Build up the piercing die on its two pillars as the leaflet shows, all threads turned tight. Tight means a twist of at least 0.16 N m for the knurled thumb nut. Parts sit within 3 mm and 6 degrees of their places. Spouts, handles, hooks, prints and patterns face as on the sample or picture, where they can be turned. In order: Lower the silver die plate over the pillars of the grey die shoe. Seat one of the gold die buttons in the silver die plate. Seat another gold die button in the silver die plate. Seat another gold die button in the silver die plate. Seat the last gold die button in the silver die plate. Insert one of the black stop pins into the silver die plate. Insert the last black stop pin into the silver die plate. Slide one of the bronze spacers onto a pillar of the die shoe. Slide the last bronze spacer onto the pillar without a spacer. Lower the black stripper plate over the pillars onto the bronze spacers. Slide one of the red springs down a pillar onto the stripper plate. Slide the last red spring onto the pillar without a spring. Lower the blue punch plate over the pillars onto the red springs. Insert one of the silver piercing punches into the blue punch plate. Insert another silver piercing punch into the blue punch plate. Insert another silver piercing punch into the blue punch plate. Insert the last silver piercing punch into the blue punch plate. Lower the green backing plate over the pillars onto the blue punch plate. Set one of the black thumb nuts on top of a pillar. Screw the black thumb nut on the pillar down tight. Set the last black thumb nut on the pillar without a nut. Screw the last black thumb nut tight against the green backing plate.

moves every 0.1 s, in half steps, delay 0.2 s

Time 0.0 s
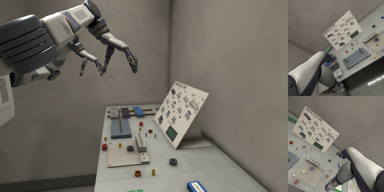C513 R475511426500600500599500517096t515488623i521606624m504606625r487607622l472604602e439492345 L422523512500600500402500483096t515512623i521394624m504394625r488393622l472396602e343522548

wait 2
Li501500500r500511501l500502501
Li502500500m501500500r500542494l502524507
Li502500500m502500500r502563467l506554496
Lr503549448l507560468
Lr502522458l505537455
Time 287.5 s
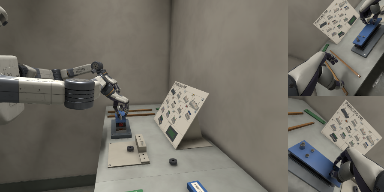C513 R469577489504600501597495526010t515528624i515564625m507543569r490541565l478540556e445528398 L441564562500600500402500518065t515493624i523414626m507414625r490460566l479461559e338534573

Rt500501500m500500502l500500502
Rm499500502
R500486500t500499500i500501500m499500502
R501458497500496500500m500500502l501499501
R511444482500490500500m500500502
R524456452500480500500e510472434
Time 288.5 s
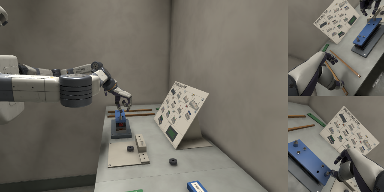C513 R477569474504600502590495544010t515529624i515565625m506543574r490540566l479539559e447524381 L441564562500600500402500518065t515493624i523414626m507414625r490460566l479461559e338534573

R557498389500466500500
R555498390500466500500
R555502392500464500500e468502401
R555504392500462500500e468498416
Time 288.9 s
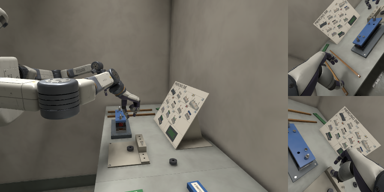C513 R486569456504600503579495561010t515529624i515565625m506543574r490540566l479539559e443524359 L441564562500600500402500518065t515493624i523414626m507414625r490460566l479461559e338535573

R551514399500462500500
R545532412500464500500
R532550437500468500500
R519564467500472500500
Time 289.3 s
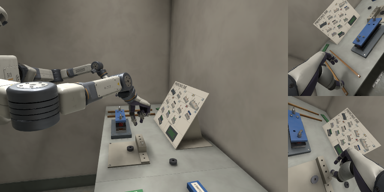C513 R495571437503600504562495578010t515529624i515565625m506543574r490540566l479539559e437526345 L441564562500600500402500518065t515493624i523414626m507414625r490460566l479461559e338534573

R505568490498478501500
R500554500
R498534501
hold
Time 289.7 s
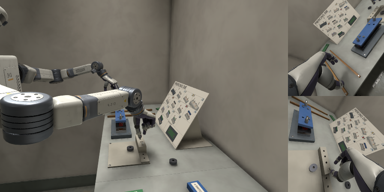C513 R498583432502600504551496586010t515529624i515565625m506543574r490540566l479539559e436531344 L441564562500600500402500518065t515493624i523414626m507414625r490460566l479461559e338534573

R500506500
hold
hold
R500506500
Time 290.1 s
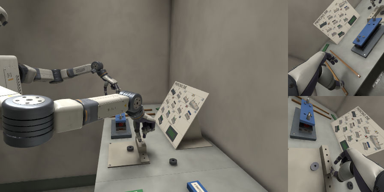C513 R498585432502600504551496586010t515529624i515565625m506543574r490540566l479539559e436532344 L441564562500600500402500518065t515493624i523414626m507414625r490460566l479461559e338534573

R500514500
R500522500
R500522500t500505500i500496500
R500518500t500504499i500496499
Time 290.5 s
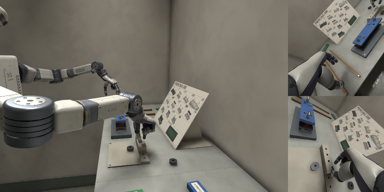C513 R498587432502600504551496586010t515529624i515565625m506543574r490540566l479539559e436533344 L441564562500600500402500518065t515493624i523414626m507414625r490460566l479461559e338534573

R500512500t500504500i500496500
Ri500497499
Ri500499501
Rt500502499i500497499
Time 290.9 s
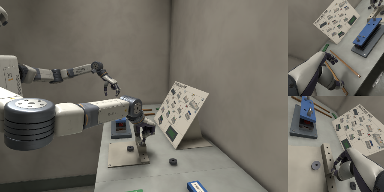C513 R498589432502600504550496586004t515533624i516560625m506543574r490540566l479539559e436534345 L441564562500600500402500518065t515493624i523414626m507414625r490460566l479461559e338534573

Rt500503500i500497500
Rt500503500i501496500
Rt500499500i500499500
Rt501504498i501496498m500500498r500500499l500500499
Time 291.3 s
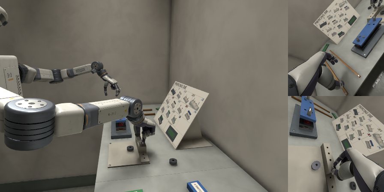C513 R498589432502600504551496586001t515535624i516558625m506543574r490540566l479539559e436534345 L441564562500600500402500518065t515493624i523414626m507414625r490460566l479461559e338534573

Rt501505498i501495498m500500497r500500497l500500497
Rt501507498i501495498m500500497
Rt500506499m500500497r500500497l501500497
Rm500500497r500500497
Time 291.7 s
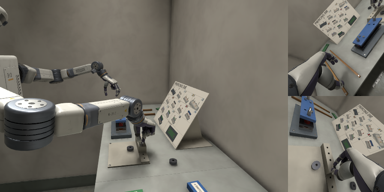C513 R498589432502600504551496586000t516535623i516557625m506543571r490540563l479539557e436534344 L441564562500600500402500518065t515493624i523414626m507414625r490460566l479461559e338534573

Rm500500497l501501498
Rm500500497r500500497l500501498
R500492500
R500478500m500500497r499501498l500501498
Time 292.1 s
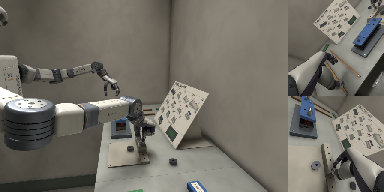C513 R498589432502600504551496586000t515535624i516557625m506544567r491540560l479540554e436534344 L441564562500600500402500518065t515493624i523414626m507414625r490460566l479461559e338534573

R500452500e503474497
R500428500e502464493
R500400500500498500500t501506499m500501499r500501499l500501500e502456493
R497382503500496500500e504458499
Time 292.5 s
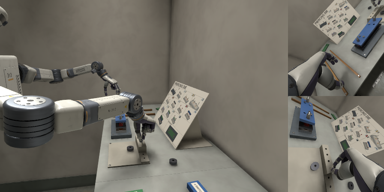C513 R498580432502600504551496586000t515535624i516557625m506544565r490541558l479541552e436530344 L441564562500600500402500518065t515493624i523414626m507414625r490460566l479461559e338534573

R489380518500494500500e506456506
R476396542500492500500e513456521
R456430571500492500500
R442462594500492500500
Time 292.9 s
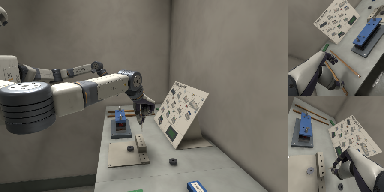C513 R496561435502600504548495588000t515536624i516557625m506545564r490542558l478542552e438522345 L441564562500600500402500518065t515493624i523414626m507414625r490460566l479461559e338534573

R433488606500492500500
R433496610500492500500
R432500608500492500500e522488567
R432500608501492502500
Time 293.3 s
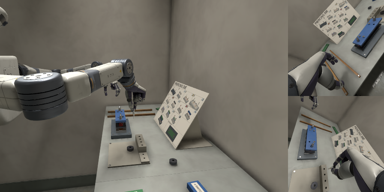C513 R483556457502600504542495590000t515536624i516557625m506545564r490542558l478542552e442520355 L441564562500600500402500518065t515493624i523414626m507414625r490460566l479461559e338534573

R432500608501492502500
R432502608500494500500
R433512606502494499500t502506498i500495499r500501500
R440524595502492499500
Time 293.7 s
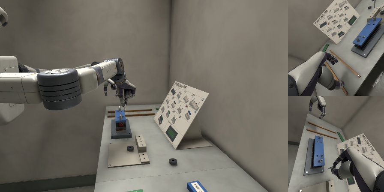C513 R471556474501600504539496592000t515536624i516557625m506545564r490542558l478542552e446518370 L441564562500600500402500518065t515493624i523414626m507414625r490460566l479461559e338534573

R460538564e505512553
R482546529500496500500i501493498
R497544505
R501532497
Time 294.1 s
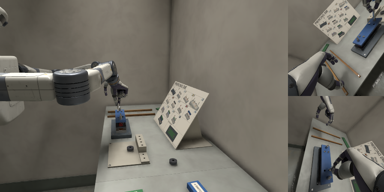C513 R463563488501600504535496594000t516536624i516558625m506545564r490542558l478542552e447520381 L441564563500600500402500518065t515493624i523414626m507414625r490460566l479461559e338534573

R502516499
R500508500
hold
hold
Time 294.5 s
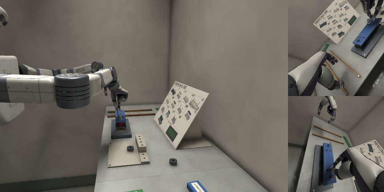C513 R463566488501600504535495594000t516536624i516558625m506545564r490542558l478542552e447522380 L441564562500600500402500518065t515493624i523414626m507414625r490460566l479461559e338534573

hold
R499502498
hold
R499506498
R500506500
R500508500
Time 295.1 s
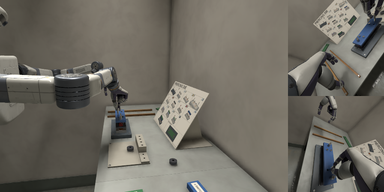C513 R463567487502600504535495594000t516536624i516558625m506545564r490542558l478542552e447523380 L441564562500600500402500518065t515493624i523414626m507414625r490460566l479461559e338534573

R500508500
Rt499506498
hold
hold
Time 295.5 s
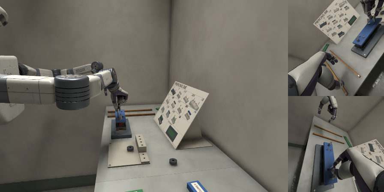C513 R463568487502600504535495594000t516536624i516558625m506545564r490542558l478542552e447523380 L441564562500600500402500518065t515493624i523414626m507414625r490460566l479461559e338534573

R500512500
R500522500
R500530500
R500530500
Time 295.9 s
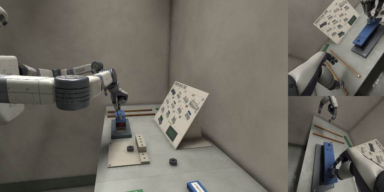C513 R463570487502600504535495594000t515536624i516558625m506545564r490542558l478542552e447525380 L441564562500600500402500518065t515493624i523414626m507414625r490460566l479461559e338534573

R500528500
R500524500
R500520500
R500514500
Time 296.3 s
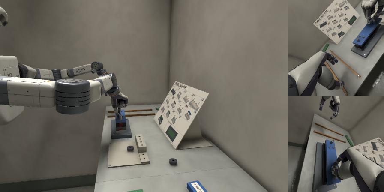C513 R463575487502600504535495594000t515536624i516558625m506545564r490542558l478542552e446527380 L441564562500600500402500518065t515493624i523414626m507414625r490460566l479461559e338534573

R500508500
hold
hold
R504504501t502506498
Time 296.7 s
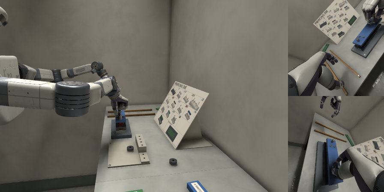C513 R463577487502600505535495594000t515536624i516558625m506545564r490542558l478542552e446528380 L441564562500600500402500518065t515493624i523414626m507414625r490460566l479461559e338534573

R509502501
R506502504
R498502507
R493502504
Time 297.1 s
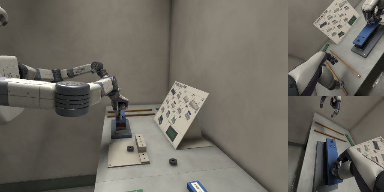C513 R464577488501600504535495594000t516536624i516557625m506545564r490542558l478542552e446528381 L441564562500600500402500518065t515493624i523414626m507414625r490460566l479461559e338534573

R489502499
R492502494
R495502491
R501502489
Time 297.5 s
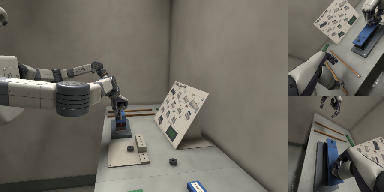C513 R463577488502600504535495594000t515537623i516558625m506545564r490542558l478542552e446529380 L441564562500600500402500518065t515493624i523414626m507414625r490460566l479461559e338534573

R505502490t501504499
R509502495e500496500
R511502501e501492502
R505502503
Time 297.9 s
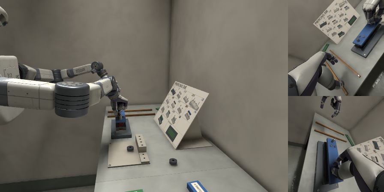C513 R463577487501600505535495594000t516537624i516558625m506545564r490542558l478542552e446529379 L441564563500600500402500518065t515493624i523414626m507414625r490460566l479461559e338534573

R497502503
hold
hold
hold
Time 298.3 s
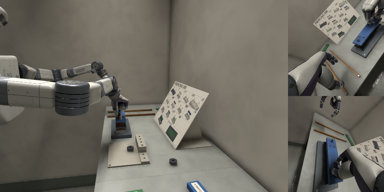C513 R463577487502600504535495594000t516536624i516558625m506545564r490542558l478542552e446528380 L441564562500600500402500518065t515493624i523414626m507414625r490460566l479461559e338534573

Rt500503499i500497499
Rt501500500i500499500
Rt500498500i500502500
Rt500496500i499504500
hold
Rt500499500i500503500m500500501r500500501l500500501
Rt500499500
